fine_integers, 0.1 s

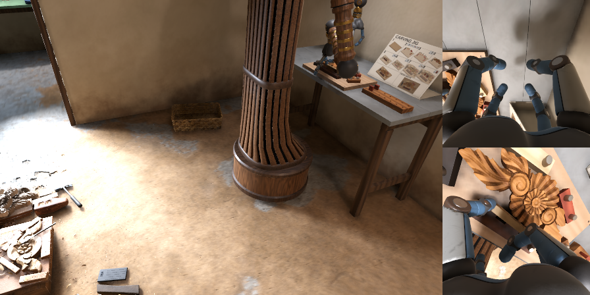R 398 -2 65, 29 0 -96, -1 -100 0, 126, tips 0 -69 178, -26 0 113, 0 77 179, -140 0 161. L 687 194 142, 0 0 -100, 70 71 0, 67, tips 0 43 179, 43 0 179, 0 -44 179, -44 0 179. Base. Camera -1059 -1568 808, 31 75 -58, 93 -37 1
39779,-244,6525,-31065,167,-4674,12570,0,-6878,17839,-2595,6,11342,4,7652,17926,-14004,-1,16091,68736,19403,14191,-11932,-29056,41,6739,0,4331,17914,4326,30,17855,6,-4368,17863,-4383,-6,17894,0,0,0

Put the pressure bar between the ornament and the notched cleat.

39721,-287,5633,-31042,145,-4678,11079,0,-6278,17776,-2578,6,11349,1,6958,17915,-14007,-1,16085,68739,19372,14194,-11930,-29050,17,6739,0,4339,17913,4339,37,17849,7,-4380,17858,-4325,-30,17885,1,-1,3
